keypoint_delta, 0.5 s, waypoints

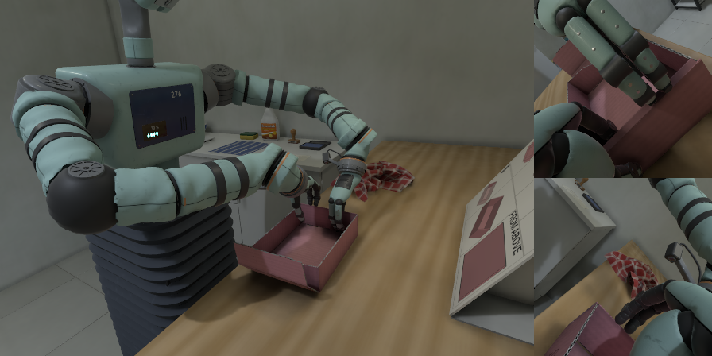R 67 318 645, 15 96 22, 53 -26 80, 44, tips 12 11 105, 18 68 105, 4 68 105. L 139 354 635, 0 100 0, 50 0 87, 1, tips 13 -35 102, 18 -48 104, 4 -49 104. Base. Camera 376, -3 34 94, 100 8 0

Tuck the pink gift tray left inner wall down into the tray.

R501509501501499502496502495t500500500i501497500m500498502 L500502500498499496502499503t502488495i499508497m500506497 B500500500
